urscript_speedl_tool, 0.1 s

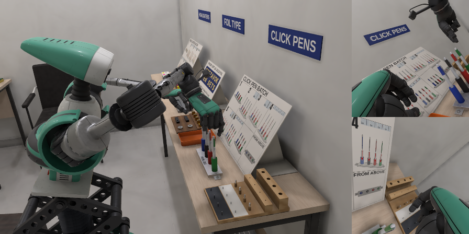R 88 459 923, 3 100 1, 68 -1 -73, 32, tips 15 14 124, 15 78 125, 7 43 71, -10 41 63, -21 40 57. L 7 507 1246, 51 74 -44, -63 67 39, 8, tips 15 -35 125, 21 -58 125, 4 -59 126, -12 -59 122, -28 -61 110. Base. Camera 1446, -3 40 92, 100 8 0

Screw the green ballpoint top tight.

speedl(in_tool([-0.190, 0.070, -0.073, 0.04, -0.04, -0.05]), a=5) # right
rq_move(170) # right
set_thumb([0.000, 0.000, 0.000]) # right
set_index([0.000, 0.000, 0.000]) # right
set_middle([0.000, 0.000, 0.000]) # right
set_ring([0.000, 0.000, 0.000]) # right
set_little([-0.005, -0.008, 0.014]) # right
speedl(in_tool([0.000, 0.000, 0.000, 0.00, 0.00, 0.00]), a=5) # left
rq_move(233) # left
set_thumb([0.000, 0.000, 0.000]) # left
set_index([0.000, 0.000, 0.000]) # left
set_middle([0.000, 0.000, 0.000]) # left
set_ring([0.000, 0.000, 0.000]) # left
set_little([0.000, 0.000, 0.000]) # left
set_base([0.000, 0.000, 0.00])
